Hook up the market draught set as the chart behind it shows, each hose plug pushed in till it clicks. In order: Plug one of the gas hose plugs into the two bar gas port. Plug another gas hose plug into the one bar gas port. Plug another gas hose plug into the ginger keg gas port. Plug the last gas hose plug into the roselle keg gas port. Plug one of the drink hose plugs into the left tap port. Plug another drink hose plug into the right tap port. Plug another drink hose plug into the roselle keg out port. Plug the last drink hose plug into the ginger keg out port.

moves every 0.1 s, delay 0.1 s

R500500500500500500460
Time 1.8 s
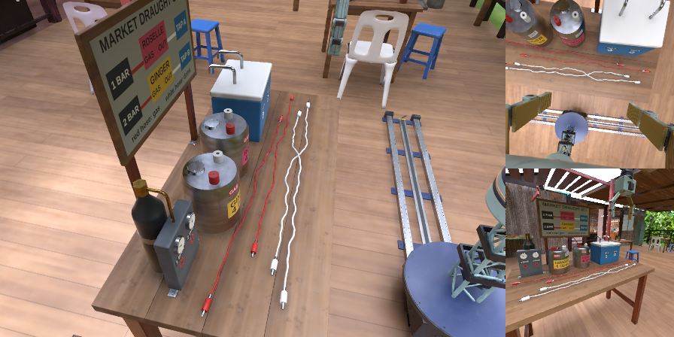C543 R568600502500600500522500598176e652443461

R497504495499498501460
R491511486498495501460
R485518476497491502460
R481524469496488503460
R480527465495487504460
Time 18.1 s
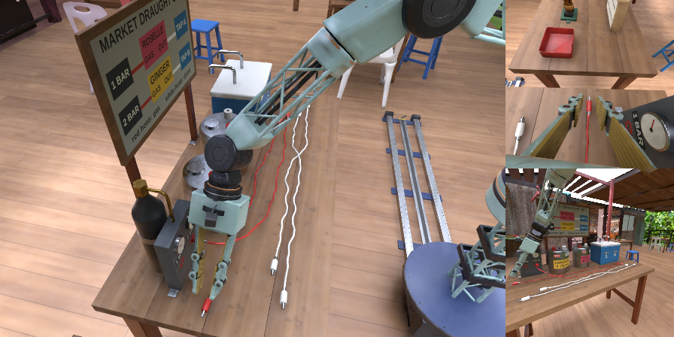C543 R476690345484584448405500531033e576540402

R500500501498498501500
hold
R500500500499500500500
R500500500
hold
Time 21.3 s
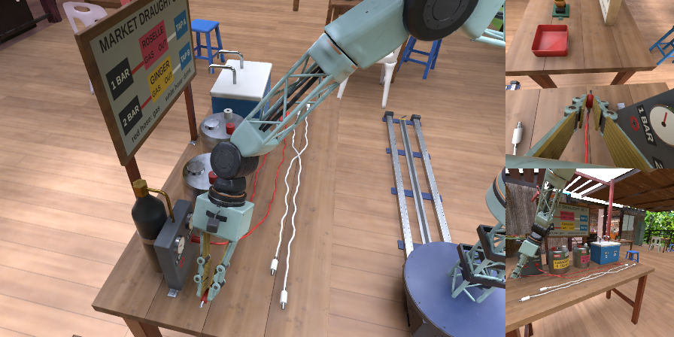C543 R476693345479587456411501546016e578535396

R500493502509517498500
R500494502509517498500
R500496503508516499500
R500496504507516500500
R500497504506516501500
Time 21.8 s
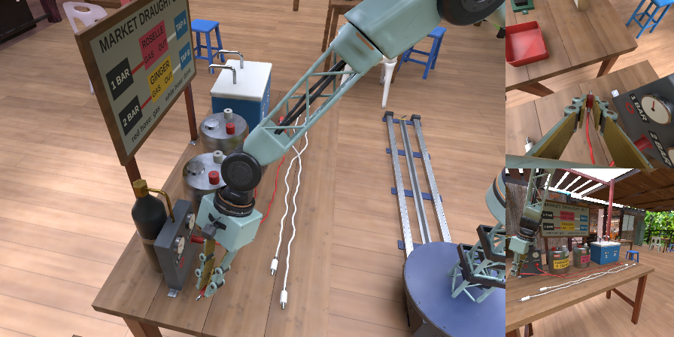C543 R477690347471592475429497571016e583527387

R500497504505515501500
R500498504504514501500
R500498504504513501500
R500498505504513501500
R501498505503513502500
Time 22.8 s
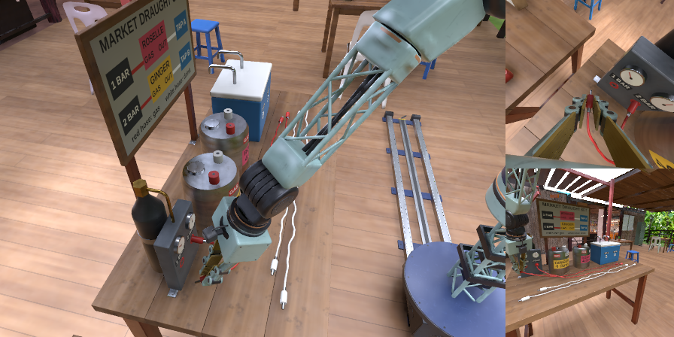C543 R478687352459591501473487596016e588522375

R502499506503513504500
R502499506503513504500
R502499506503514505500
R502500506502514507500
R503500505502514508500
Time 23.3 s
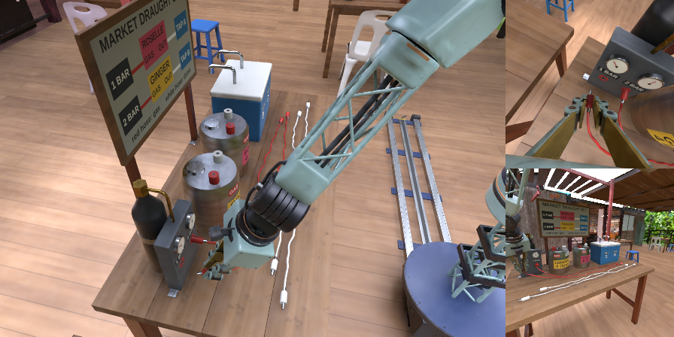C543 R479686355453587515501484599016e590522370

R502500505502513508500
R501500504503511507500
R501500503502508505500
R500500502501506504500
hold
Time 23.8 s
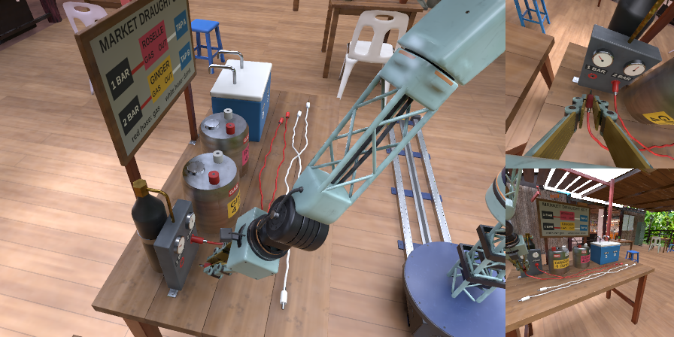C543 R480686357447581525520483596016e591524364

hold
hold
R492500500
R484501500
R482502500
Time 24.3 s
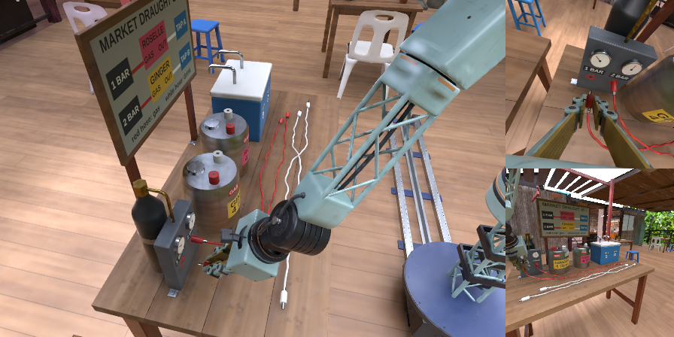C543 R478686357447581526521483596016e590527364

R484500501500500501500
R487500502
R490500502
R492499502
R493499501
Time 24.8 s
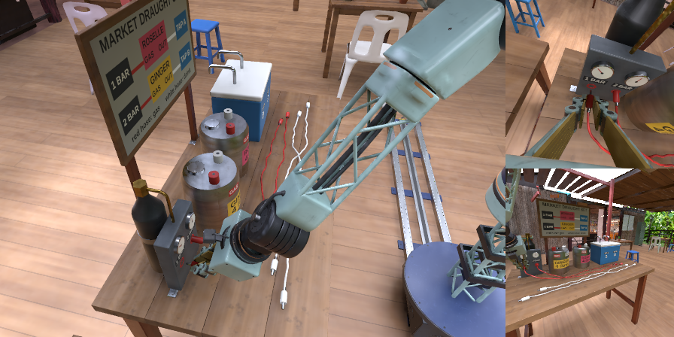C543 R470686358447581526522483596016e588531365

R493500501
R494500501
R495500501
R495500501
R494500501
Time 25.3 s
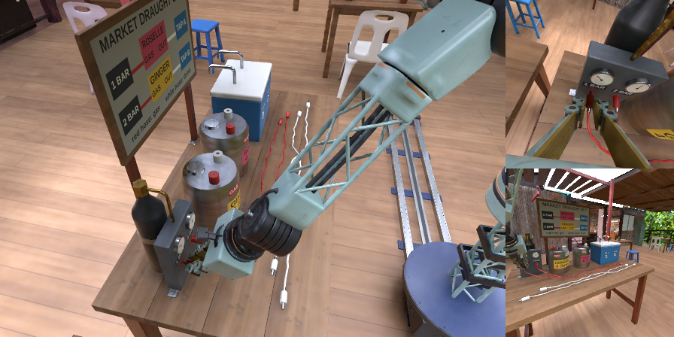C543 R467686359447581526521483596016e587532366

R494500501
hold
hold
R495500501500499502500
R492500501501499503500
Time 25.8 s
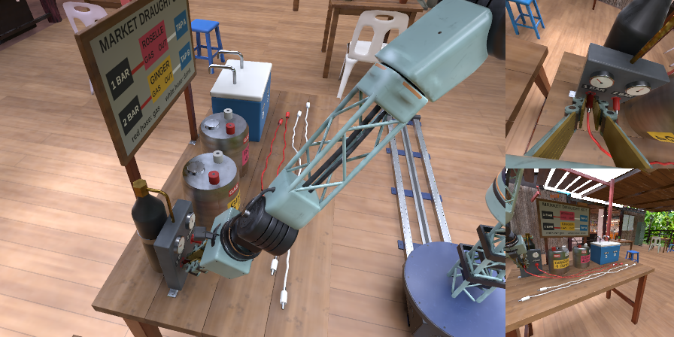C543 R466686359447580526521483596016e587533367

R490500502
R489499502500500503500
R490499502
R490499502
hold
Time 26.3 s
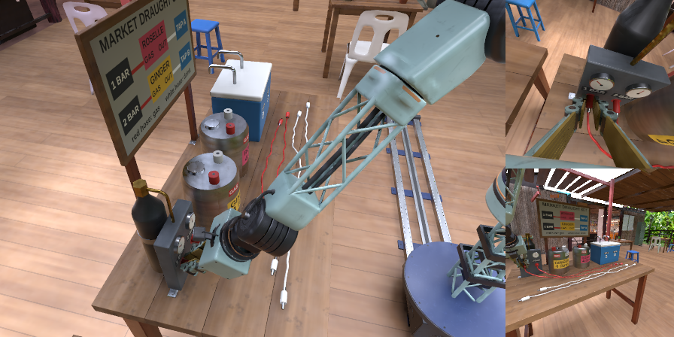C543 R465686359446580526521483596016e587534367

hold
R494500501501499502500
R498500500500500499500
R498500500
hold
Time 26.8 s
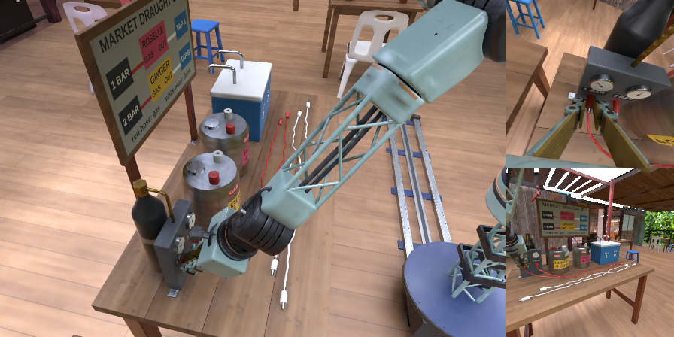C543 R464686359447581526521483596016e586534367

hold
hold
hold
hold
hold
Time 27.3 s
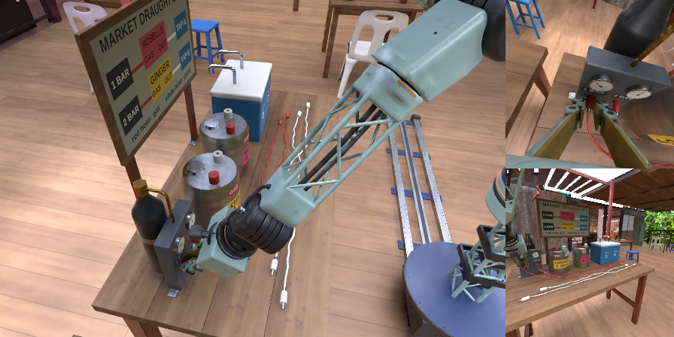C543 R464686359445579526521483596016e587534367

R499500500500500497517
hold
hold
hold
R499500500
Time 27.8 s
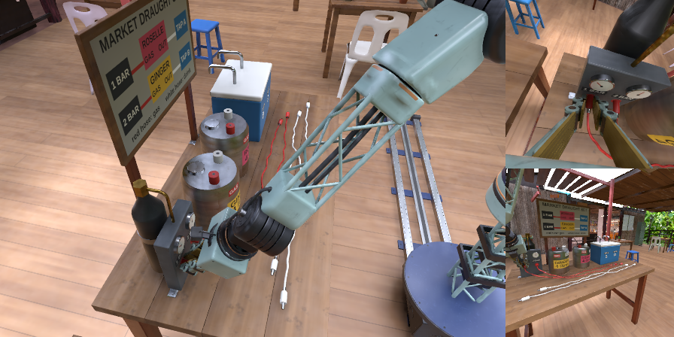C543 R464686359447580527521482596016e587534367

hold
hold
hold
R500499500
R507494498
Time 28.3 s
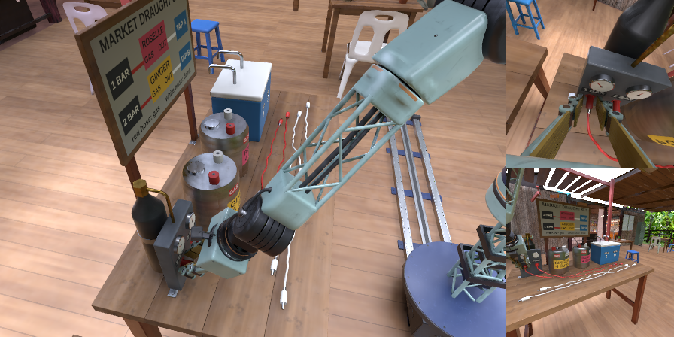C543 R464686359447580526521482596033e586534367

R516486495
R526478495500502500500
R533476500500505499500
R537480514500509498500
R538486530500512497500
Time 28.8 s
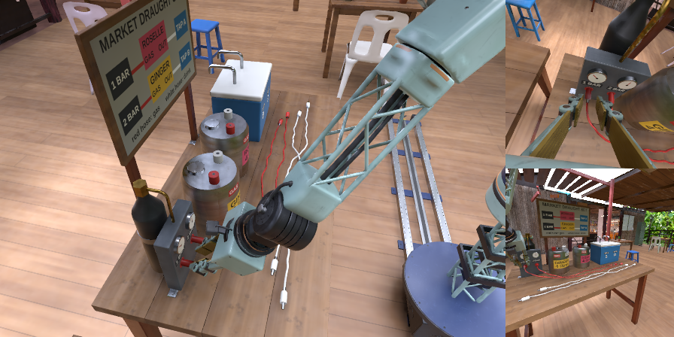C543 R477677359447580528525483595033e593518365

R536492540500513496500
R533495544500513496500
R530497546500513496500
R528499548500513496500
R527501550501513497500
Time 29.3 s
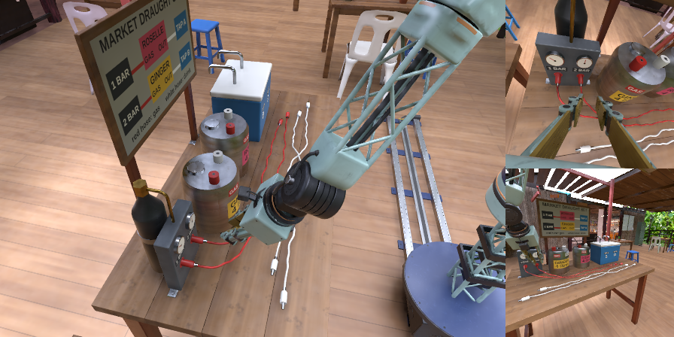C543 R495673381456582537544484588033e595506374

R524502550501512497500
R522502551501511497500
R521502552501511497500
R520503552501512498500
R518504552501511499500
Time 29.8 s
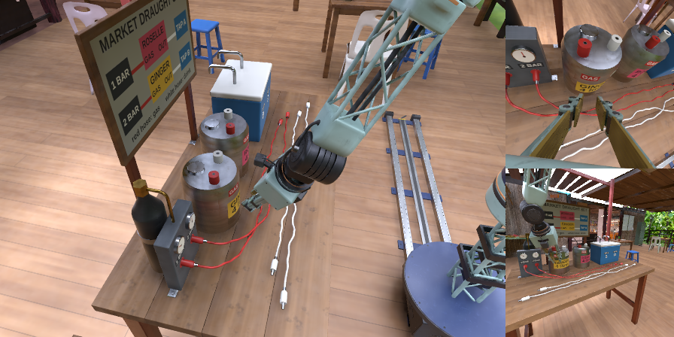C543 R507674408467584544561483578033e594502388

R516504552501511499500
R516504553501511499500
R514504552501510499500
R514504552501510499500
R513504552501510499500
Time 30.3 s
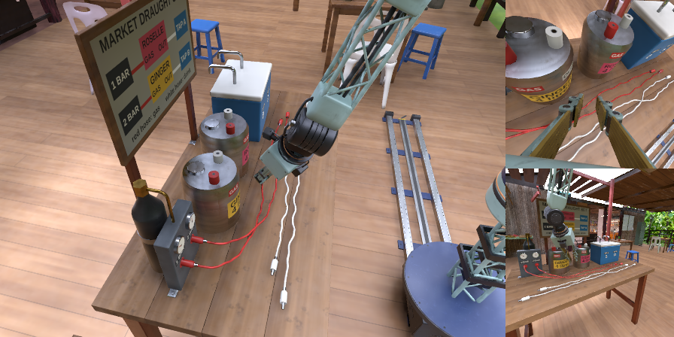C543 R515676437476584549574483565033e591501405

R512504553501509500500
R512503553501509501500
R511504552501509501500
R511504552501509501500
R511504552501509501500
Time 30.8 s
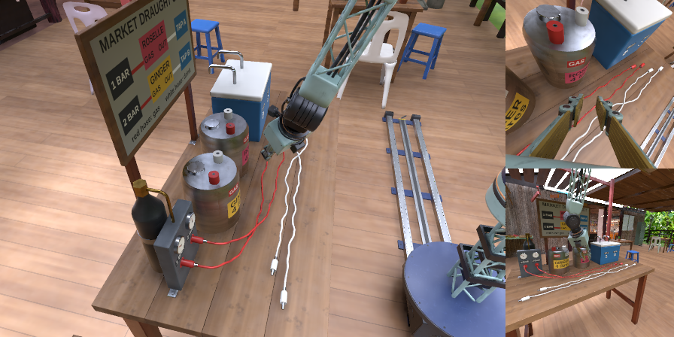C543 R523678469485583553585484550033e589502424

R511503552501509501500
R511503552501509501500
R511504553501509502500
R511504553501508502500
R511504552501508502500
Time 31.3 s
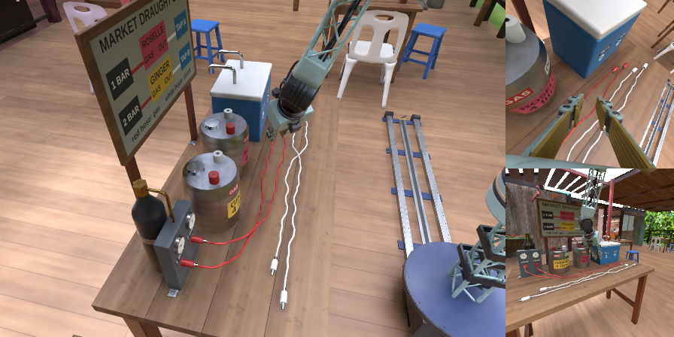C543 R528680495491583555592486536033e589505444

R512504551501509502500
R512504552502509502500
R511504553502508503500
R511504552501508503500
R512505551501508503500
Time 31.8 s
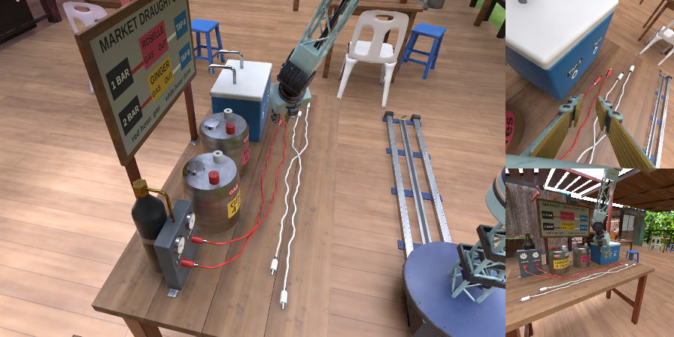C543 R534682524497583556597489520033e591509464

R512506551502509503500
R513506552502509503500
R512506551501509504500
R512509550501509504500
R510510544502509504500
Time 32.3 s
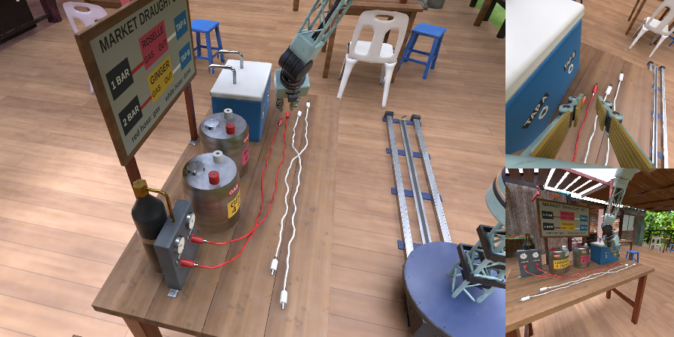C543 R541686552503583556600495502033e595516483

R508509536502508504500
R507507525502506503500
R503506515501503502500
R501503506501501501500
hold
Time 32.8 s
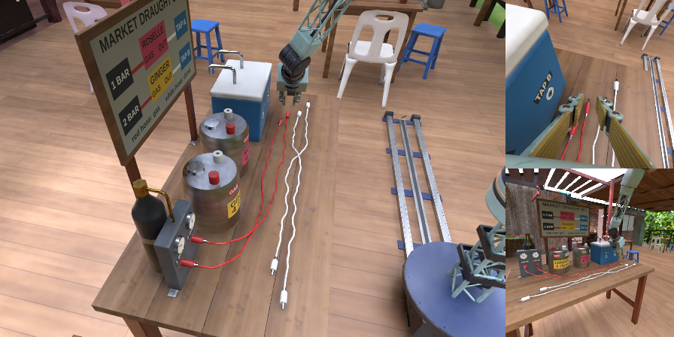C543 R545690568506582556600499490033e597521491

R499500500501500501500
R499500500
hold
R500500500500500500493
R501509503500501500500
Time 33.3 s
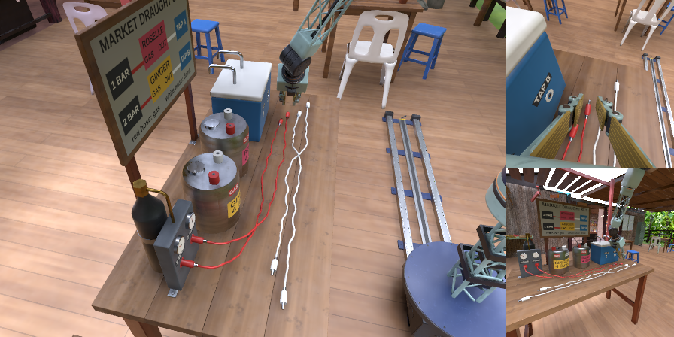C543 R545690568505582557600500490033e597521491

R501520508500503500500
R501530509500504500500
R500533505
R500527501
R500517500
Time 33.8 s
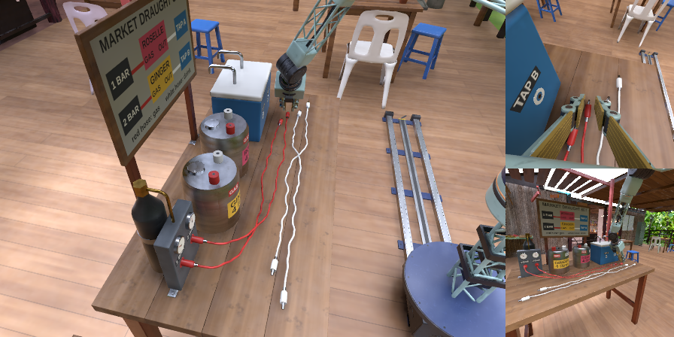C543 R545705571509582556599499485026e593535495

R500508500
R500503500500500500538
R500501500500500500500
hold
hold
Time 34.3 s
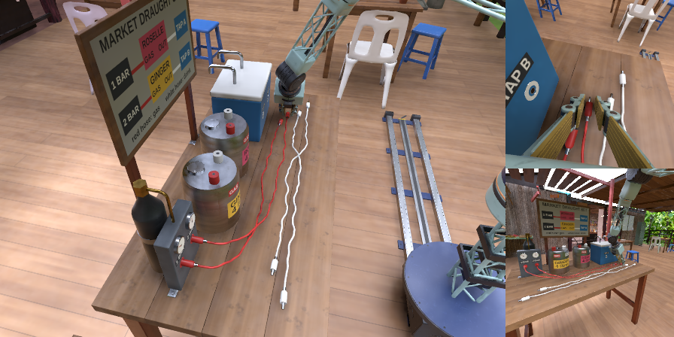C543 R545707571508582557599500486036e593536495

hold
hold
hold
R503500499
R507499498500500500490
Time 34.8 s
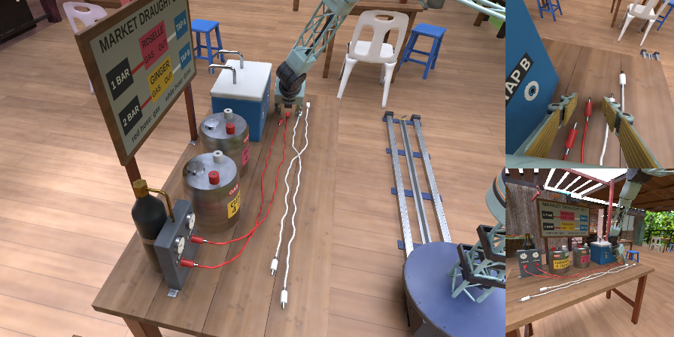C543 R545707571508582557599500486064e593536495

R507493499500500500469
R502484500
R499476498
R497471496
R496473493
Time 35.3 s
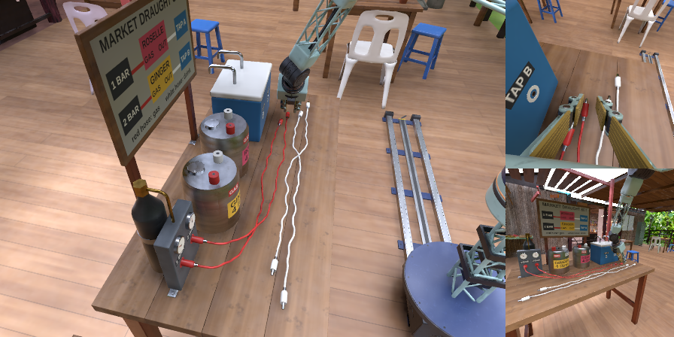C543 R547697570507582557599501486033e595527493

R495479491
R494488492
R496494493
R498498496
R499500499
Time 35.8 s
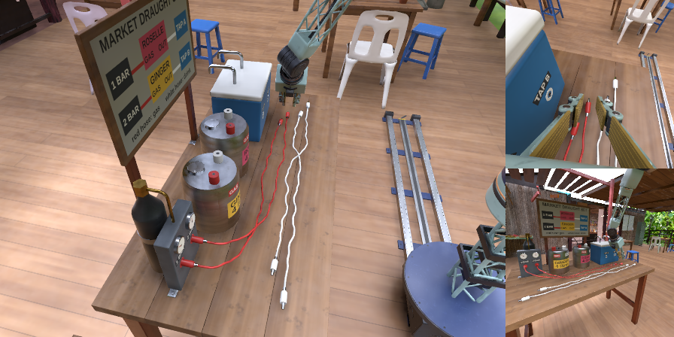C543 R544690566508582557599500486033e595522490

hold
hold
R500511500
R500522500
R500530500
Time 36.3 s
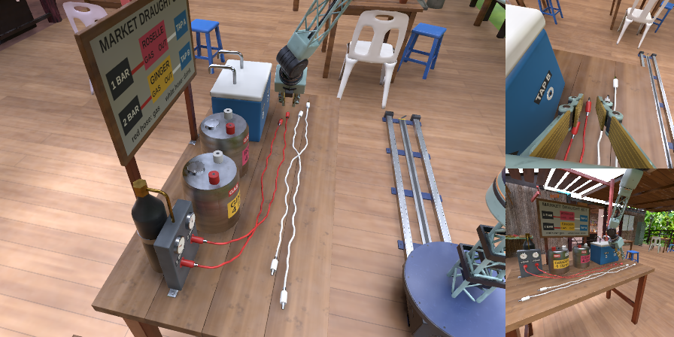C543 R544694566508582557599500486033e594526490

R500528500
R500523500
R500516500500500501500
R500508500
R499504500
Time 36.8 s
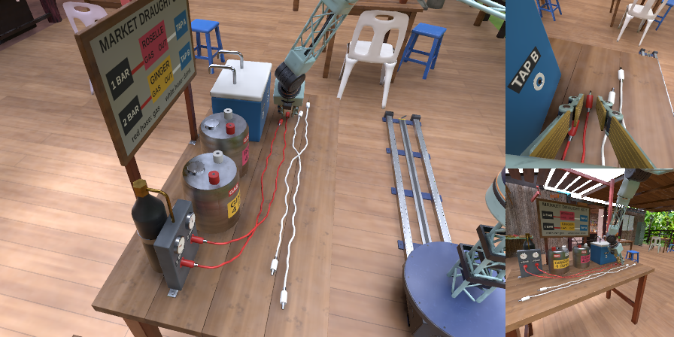C543 R544706566509582557599500485033e591536491

R500501500500500500500
hold
hold
R500500500500500500466
hold
hold
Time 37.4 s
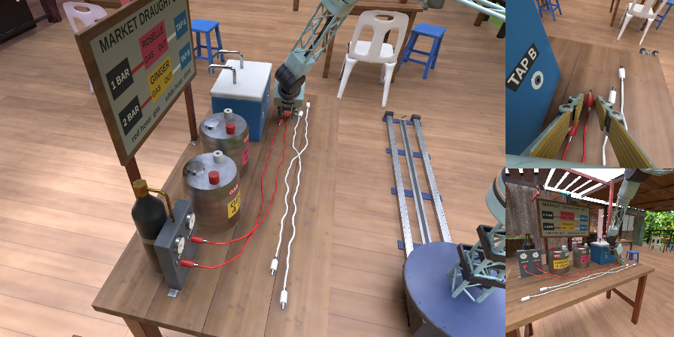C543 R544707566509582557599500485032e591536491

hold
hold
hold
hold
hold
R500488500
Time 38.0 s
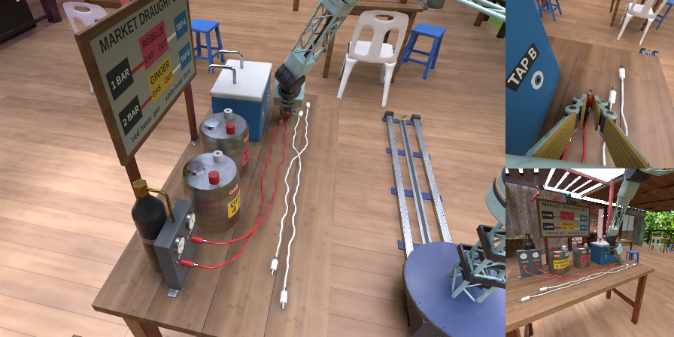C543 R544707566509582557599500485015e591536491

R500476499
R501464491496501501500
R500462483493503502500
R497462472490505502500
R494465463488507502500
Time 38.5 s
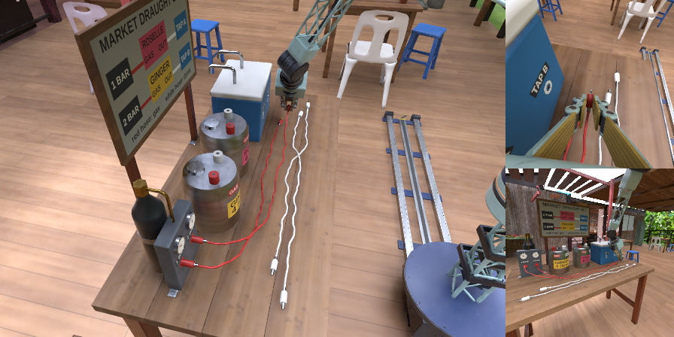C543 R544689559506586551598503482015e597517488

R492470457487507502500
R490473455486506502500
R488476454486506502500
R487478454486506503500
R485479453486505503500
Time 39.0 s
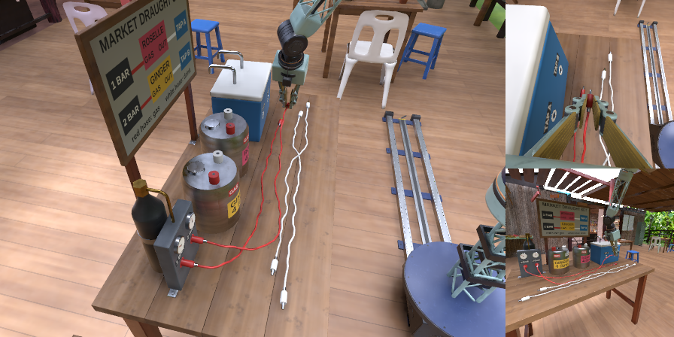C543 R538674534506595531595503470015e601501479

R484480452486505504500
R484481452485505504500
R483481453485504505500
R481482453485504505500
R480483452485504505500
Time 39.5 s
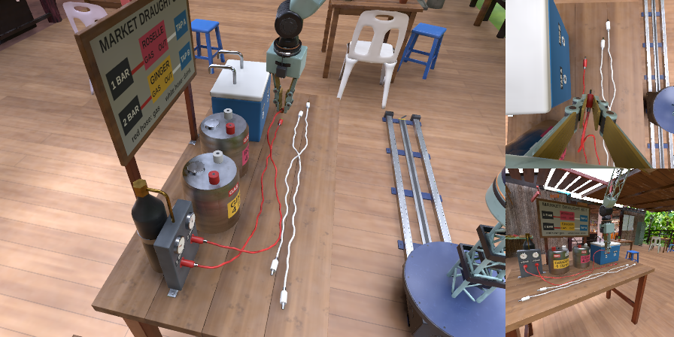C543 R531664511501599512593504463015e604492472

R479483453485504506500
R478483453484504507500
R477484454484503507500
R476484454485503507500
R476484454485503507500
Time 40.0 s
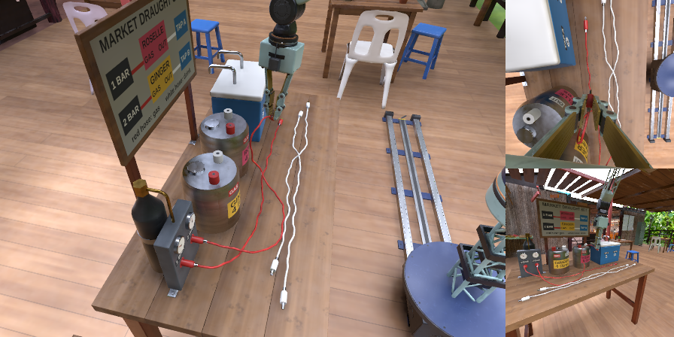C543 R519655485491599489589503455015e606487467

R476484453485503508500
R476484454485503508500
R476484454485504508500
R475485454485504509500
R475485454486504509500
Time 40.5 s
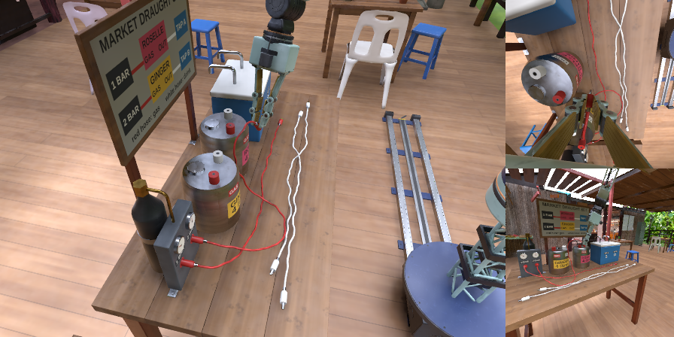C543 R506646460478592468586503448015e606485462

R475485455486504509500
R475485454486504509500
R475486454486504510500
R475487454486505510500
R474488455485505510500
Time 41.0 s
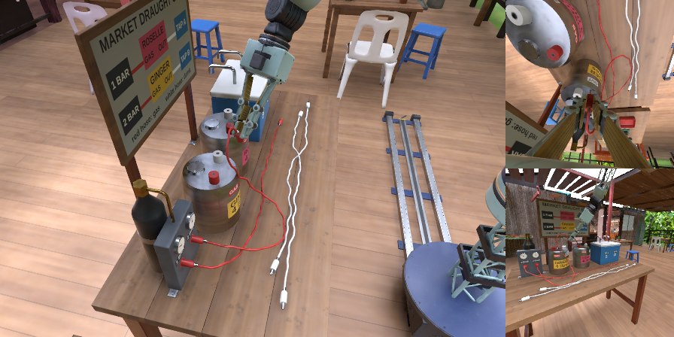C543 R492637432460577450580503440015e603485455

R475490456485505510500
R479494463487505509500
R484497471489505508500
R489499482492504506500
R494500490494503504500
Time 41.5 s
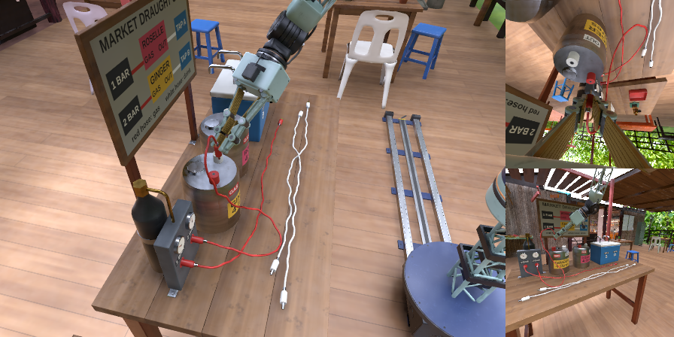C543 R482634415447561441575500434015e599490450

hold
R499501499
hold
hold
hold
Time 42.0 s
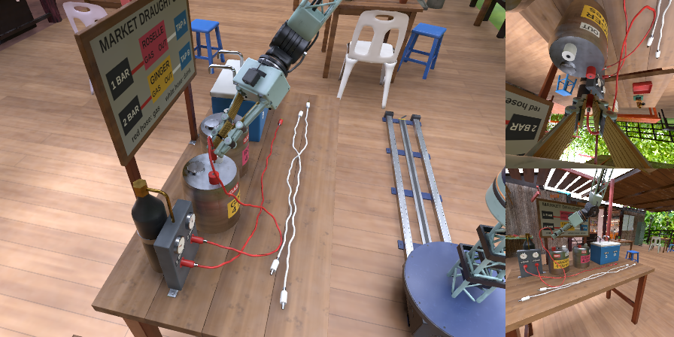C543 R481634413445558440574500432015e598491450

R498508501
R497516502
R496519502499500501500
R498515502
R500512502
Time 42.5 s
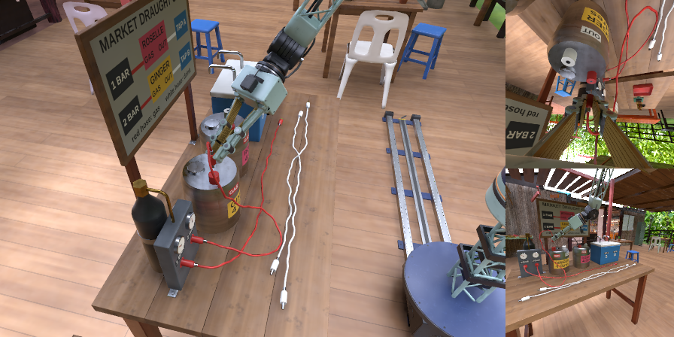C543 R480641414445557439574500433015e595497451

R500510501
R500508500
R500507500
R500506500
R501506500
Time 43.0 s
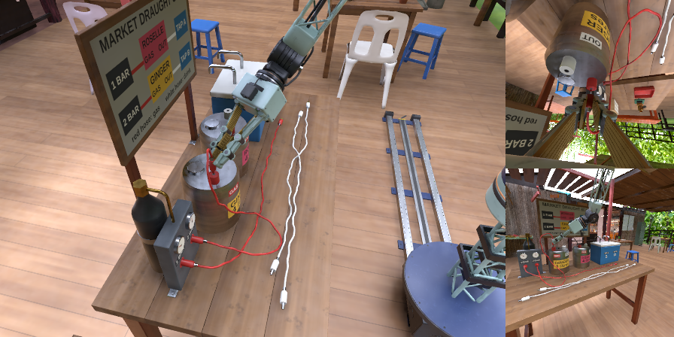C543 R480645414445557439574500432015e593500452

R500506500
R500506500
R500506500
R500507500501500499500
hold
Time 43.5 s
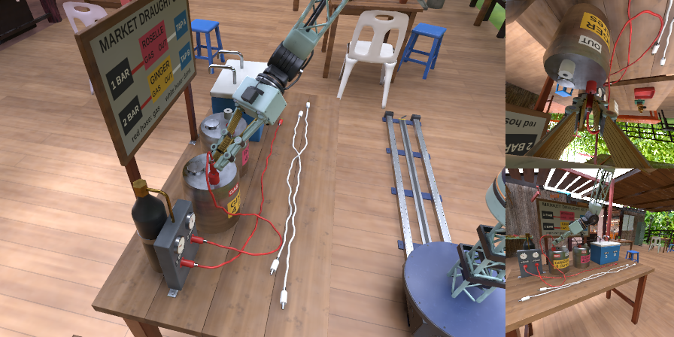C543 R480648414444557439574500432015e592502452

R500503500
hold
hold
R500505500501500499500
R500508500502500498500
R500510500503500497500
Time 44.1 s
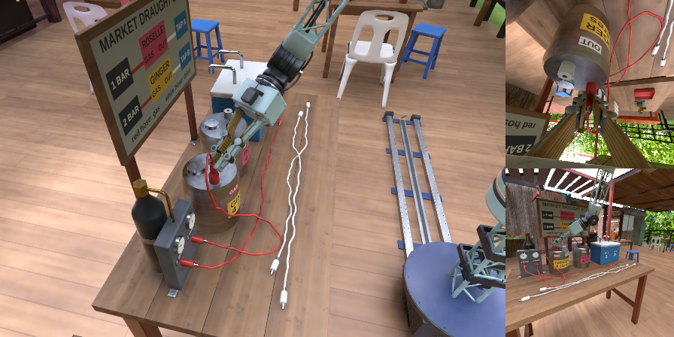C543 R480648414445557439574500433015e592502452

R500512500
R500512500
R501511500
hold
R500510500
